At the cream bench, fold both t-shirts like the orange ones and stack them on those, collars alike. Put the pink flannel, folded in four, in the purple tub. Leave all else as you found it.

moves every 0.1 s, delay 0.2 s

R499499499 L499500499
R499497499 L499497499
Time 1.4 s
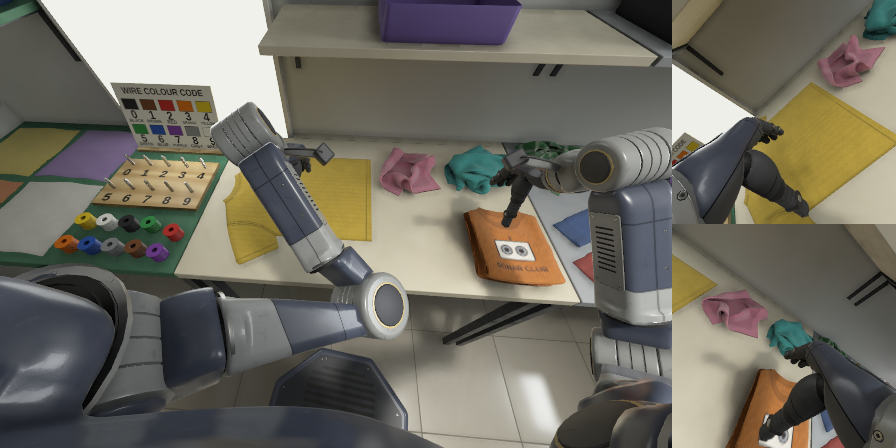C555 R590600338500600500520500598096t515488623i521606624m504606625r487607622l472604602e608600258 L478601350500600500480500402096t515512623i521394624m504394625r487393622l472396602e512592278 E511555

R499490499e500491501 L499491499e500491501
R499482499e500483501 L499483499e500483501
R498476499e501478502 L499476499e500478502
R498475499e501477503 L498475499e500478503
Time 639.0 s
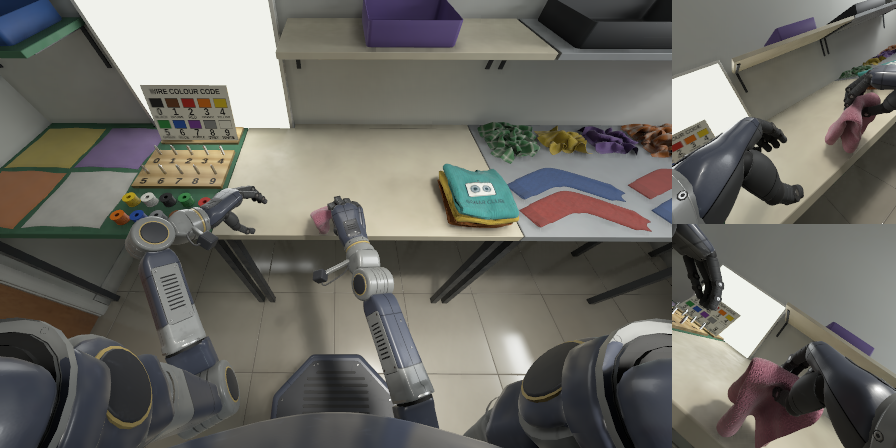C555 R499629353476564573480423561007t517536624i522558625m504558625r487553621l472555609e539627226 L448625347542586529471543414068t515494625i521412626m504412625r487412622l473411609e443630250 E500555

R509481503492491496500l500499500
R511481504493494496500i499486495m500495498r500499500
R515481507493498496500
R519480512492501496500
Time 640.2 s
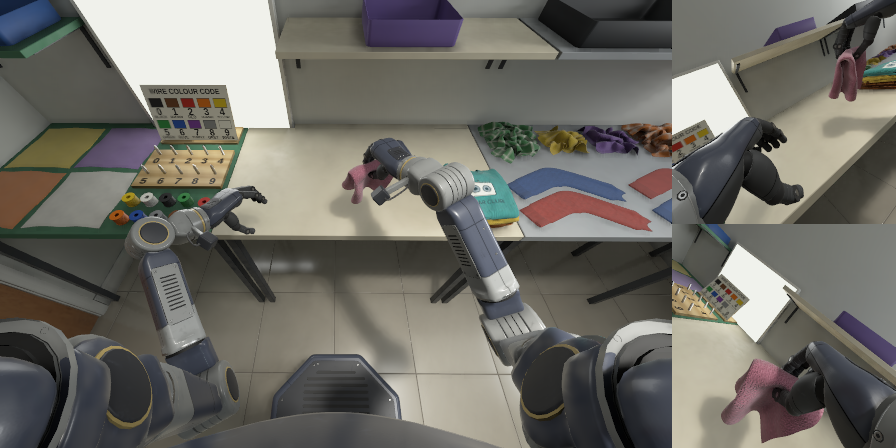C555 R523604369479586546464450579007t517535624i520557626m504557624r487552621l472554609e582617274 L448625347542586529471542414068t515494625i521412626m504412625r487412622l473411609e443630250 E500555

R525476514500508500500
R526475514500509500500
R526474513500510500500
R525473511501511500500
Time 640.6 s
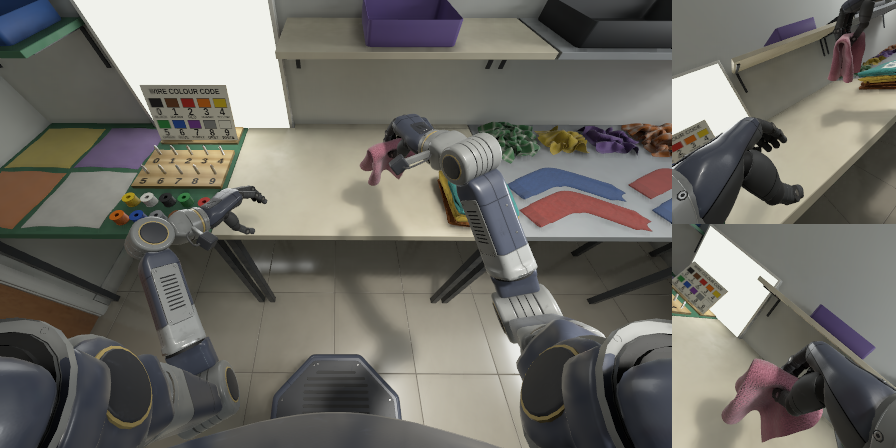C555 R535593376484587547473450582007t516535624i520557626m504557624r488552621l472553609e587611281 L448625347542586529471543414068t515494625i521412626m504412625r487412622l473411609e443630250 E500555

R522476509501511500500
R518479508500509499500e506484513
R513484506500507499500e506486510
R510489503500505500500
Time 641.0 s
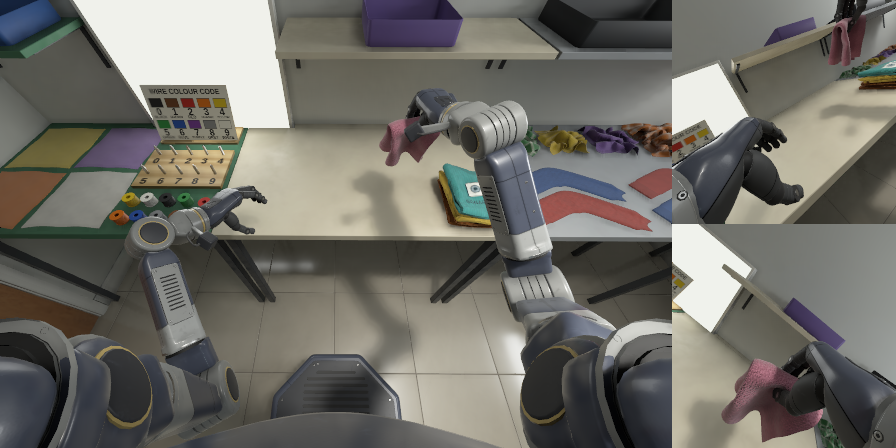C555 R546583381492586550487450585007t516535624i520557626m504557624r488552621l472553609e589605288 L448625347542586529471543414068t515494625i521412626m504412625r487412622l473411609e443630250 E500555

R505494501500503500500
hold
hold
hold
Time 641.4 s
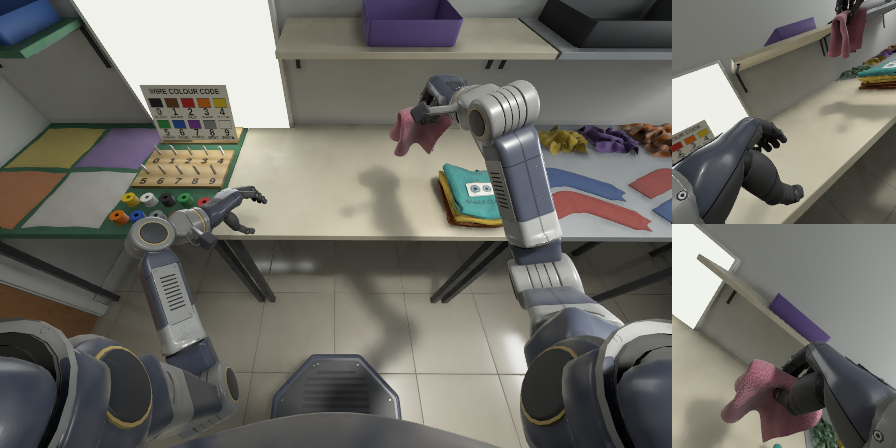C555 R551578384496587550493450586007t516535624i520557626m504557624r488552621l472553609e591600291 L448625347542586529471543414068t515494625i521412626m504412625r487412622l473411609e443630250 E500555

hold
hold
R499499499
hold
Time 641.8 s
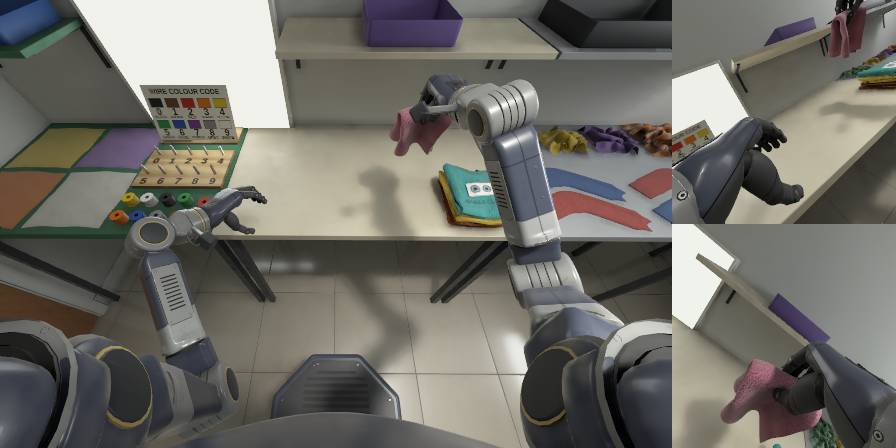C555 R551578384496587550493450586007t516535624i520557626m504557624r488552621l472553609e590600291 L448625347542586529471542414068t515494625i521412626m504412625r487412622l473411609e443630250 E500555

hold
hold
hold
hold
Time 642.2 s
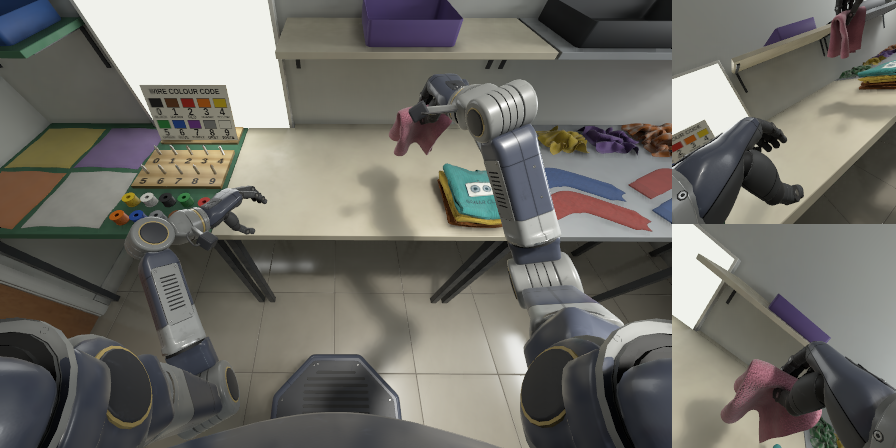C555 R551578384496587550493450586007t516535624i520557626m504557624r488552621l472553609e590600291 L448625347542586529471542414068t515494625i521412626m504412625r487412622l473411609e443630250 E500555

hold
R500496498e500497500 L500496499e499497501
R500492498e500492500 L500492499e499492501
R500487499e500488500 L499488499e500487501
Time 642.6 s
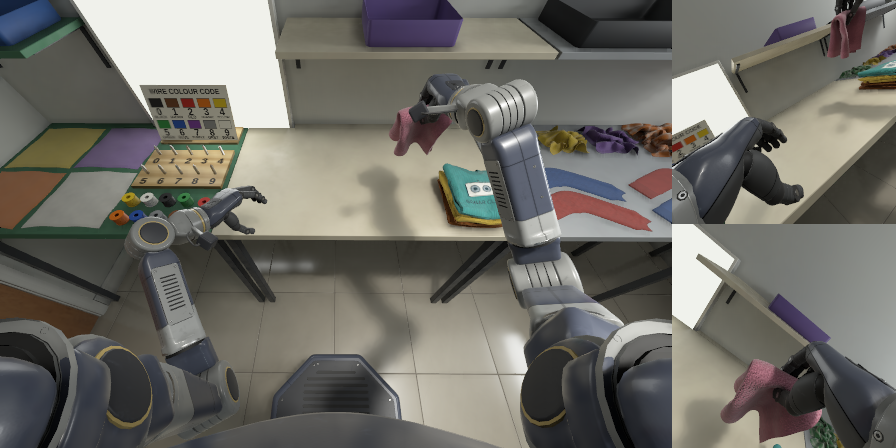C555 R551578384496587550493450586007t516535624i520557626m504557624r488552621l472553609e590600291 L448625347542586529471542414068t515494625i521412626m504412625r487412622l473411609e443630250 E500555

R499484499e499484500 L500484499e500483500
R499480499e499480501 L500480499e499480500
R500476498e500477502 L500476499e499479502
R500473498e501475504 L500473499e498479504
